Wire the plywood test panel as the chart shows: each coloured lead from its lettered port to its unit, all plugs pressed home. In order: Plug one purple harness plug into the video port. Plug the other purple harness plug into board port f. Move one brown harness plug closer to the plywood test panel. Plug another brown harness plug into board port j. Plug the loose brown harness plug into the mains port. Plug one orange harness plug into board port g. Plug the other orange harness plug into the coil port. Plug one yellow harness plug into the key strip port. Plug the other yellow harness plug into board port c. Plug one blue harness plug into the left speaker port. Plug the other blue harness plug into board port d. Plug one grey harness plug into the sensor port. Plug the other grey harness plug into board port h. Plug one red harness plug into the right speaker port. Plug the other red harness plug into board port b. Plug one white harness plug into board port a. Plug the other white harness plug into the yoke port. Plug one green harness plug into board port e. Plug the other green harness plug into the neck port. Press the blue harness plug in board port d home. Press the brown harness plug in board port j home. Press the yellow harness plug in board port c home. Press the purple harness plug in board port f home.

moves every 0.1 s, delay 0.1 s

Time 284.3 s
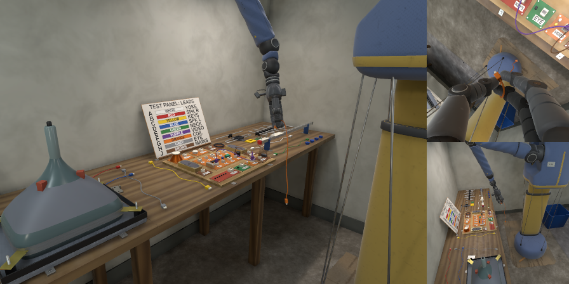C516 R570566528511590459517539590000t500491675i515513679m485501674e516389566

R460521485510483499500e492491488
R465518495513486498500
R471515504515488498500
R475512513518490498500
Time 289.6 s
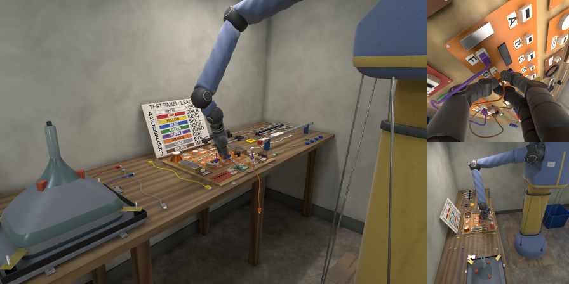C516 R520612565520585548473458587000t500491675i515513679m485501674e532452583

hold
hold
hold
hold
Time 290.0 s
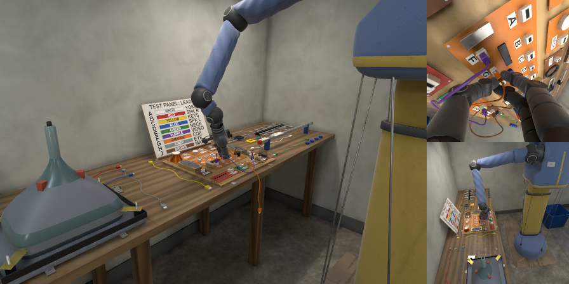C516 R520611565520585548473458587000t500491675i515513679m485501674e532452583

hold
R502502500
R502504500
R501506500
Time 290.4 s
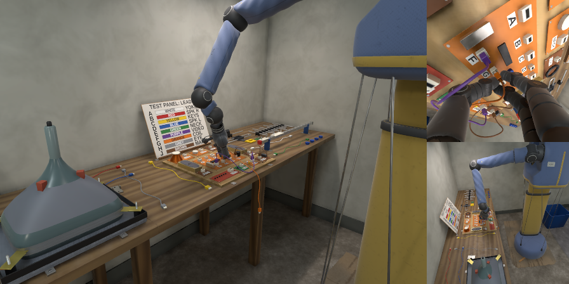C516 R520612565520585548473458587000t500491675i515513679m485501674e533453583

R501506500
R501507500
R501508500
R501509500
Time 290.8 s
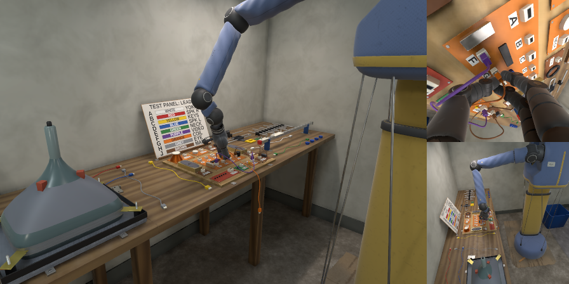C516 R520613565520585548473458587000t500492674i515514679m485501674e533455583

R502508500
R501507501
R501507501
hold
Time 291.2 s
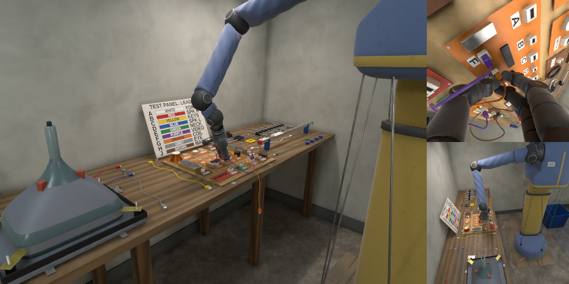C516 R520614565520585548473458587000t500494673i515515679m485502674e534456583

hold
R501504501
R501502501
R501500501
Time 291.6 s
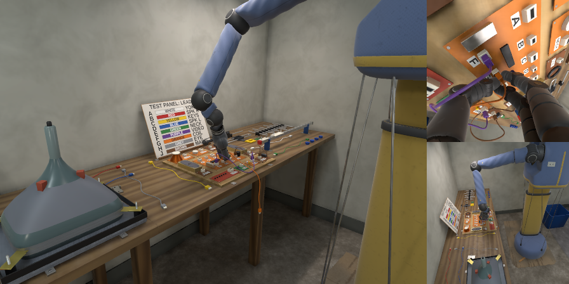C516 R520614565520585548473458587000t500493673i515515679m485502674e534455583

R501499501t500519489i500474488
Rt500512493i500481491m500496497
R502499500t500496500i500496497m500510502
Rt500486503i500506499m500519504
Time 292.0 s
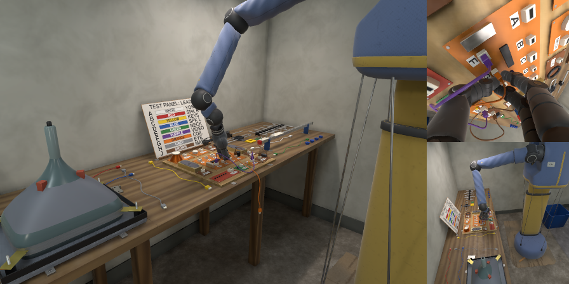C516 R520613565521585548473458587000t500492674i515514679m485502674e533454583

R501499500t500484503i500508499m500519504
Rt500485503i500509500
Rt500494501i500505500
Rt500499500i500501500
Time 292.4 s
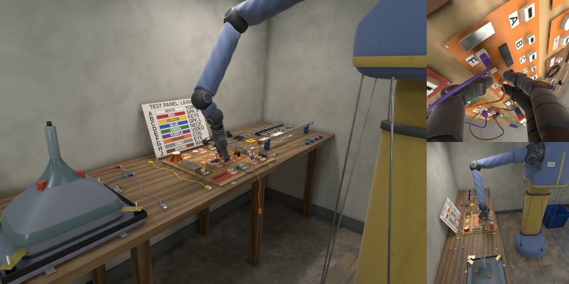C516 R520613565520585548473458587023t500475677i515522678m485521678e533454583

Rt500502499
hold
hold
hold
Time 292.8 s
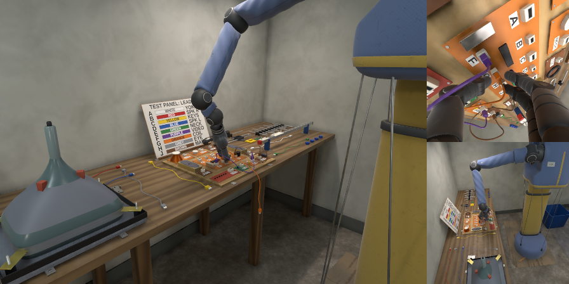C516 R520613565520585548473458587023t500476676i515522678m485522678e533454583

hold
hold
hold
Re495497497
Re491493495
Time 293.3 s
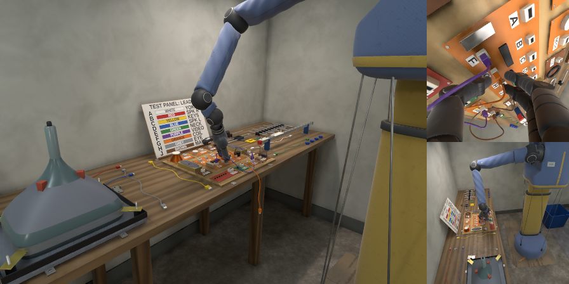C516 R520613565520585548473458587023t500476676i515522678m485522678e532454583

hold
Re492492496
hold
Re492492496
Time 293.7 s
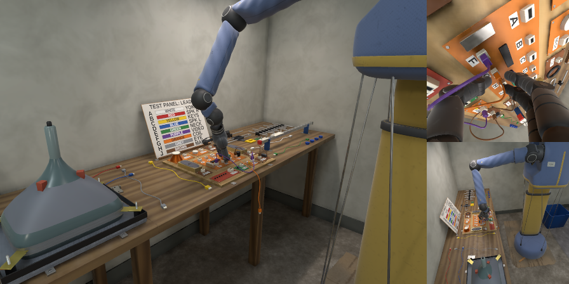C516 R520613565520585548473458587023t500476676i515522678m485522678e529451581

hold
Re493494496
hold
Re494496496
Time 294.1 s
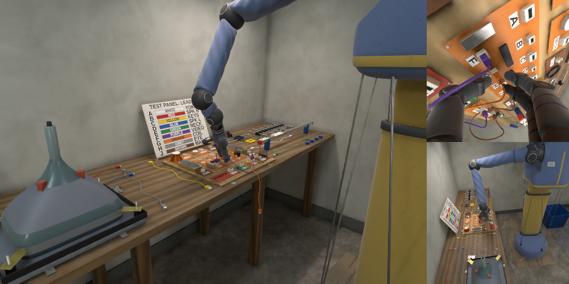C516 R520613566520585548473458587023t500476676i515522678m485522678e527449579

hold
Re494496496
hold
Re495495497
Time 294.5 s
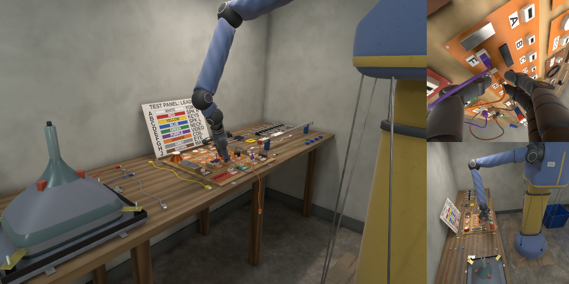C516 R520613565520585548473458587023t500476676i515522678m485522678e525448578

hold
Re495495497
R502501500
hold
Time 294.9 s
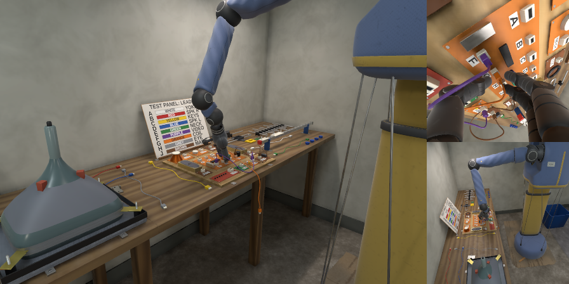C516 R520613566520585548473458587023t500476676i515522678m485522678e523447577

Re497498498
hold
hold
Re497497498
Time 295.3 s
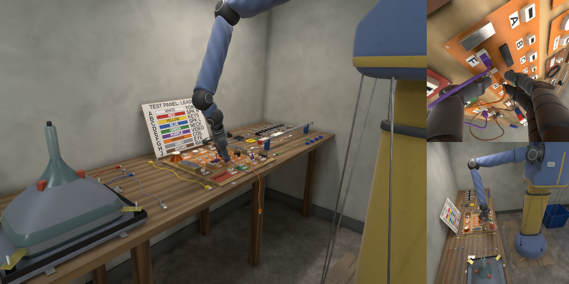C516 R520613565520585548473458587023t500476676i515522678m485522678e522446576

hold
hold
Re496498497
hold
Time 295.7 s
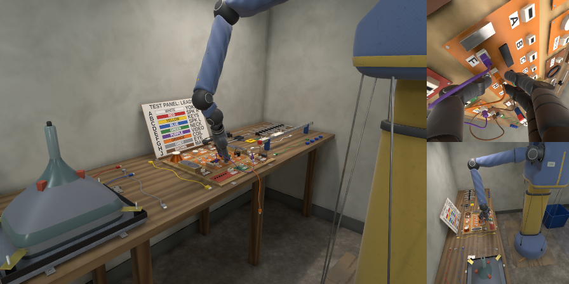C516 R520613565520585548473458587023t500476676i515522678m485522678e521446576

hold
Re497497498
hold
hold
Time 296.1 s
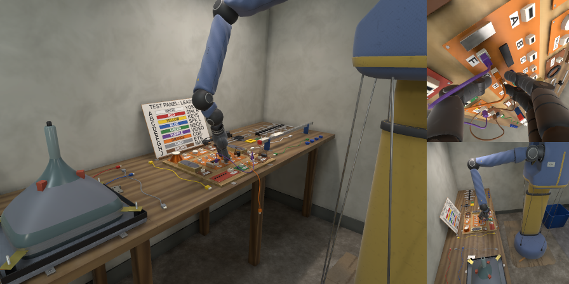C516 R520613565520585548473458587023t500476676i515522678m485522678e520445575

Re497497498
hold
hold
Re496497497
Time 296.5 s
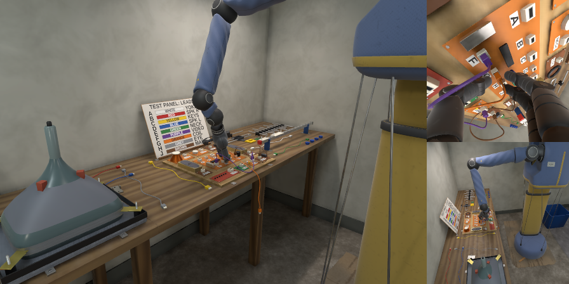C516 R520613565520585548473458587023t500476676i515522678m485522678e519444574

hold
hold
hold
R502500500e497497498
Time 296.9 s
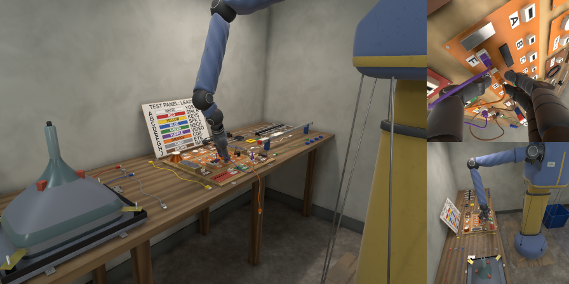C516 R520613565520585548473458587023t500476676i515522678m485522678e518444573

Re496497497
hold
hold
Re497499497
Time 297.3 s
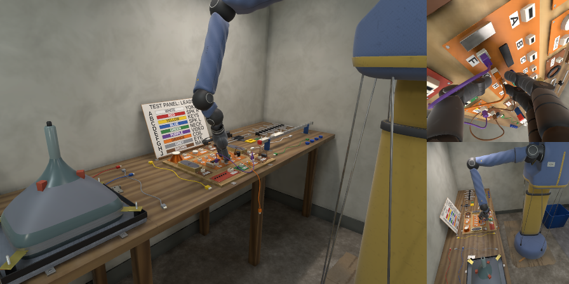C516 R520613565520585548473458587023t500476676i515522678m485522678e517443572

hold
Re495496496
hold
hold
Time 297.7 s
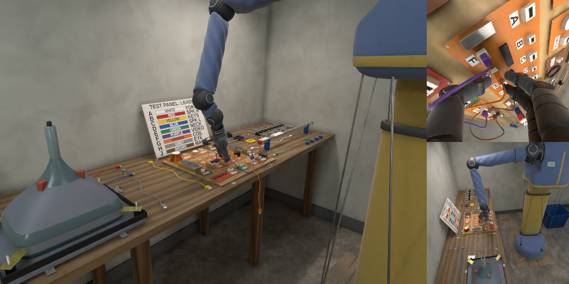C516 R520613565520585548473458587023t500476676i515522678m485522678e515442571

hold
Re496497497
hold
hold
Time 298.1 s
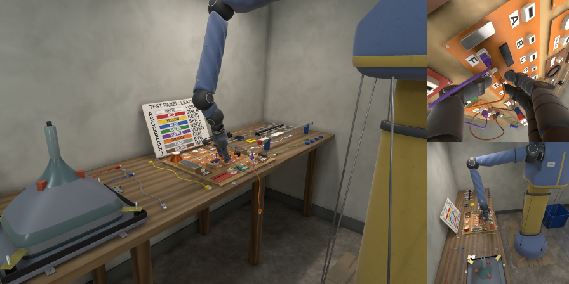C516 R520613565520585548473458587023t500476676i515522678m485522678e514441570

Re495496496
hold
hold
Re496499496
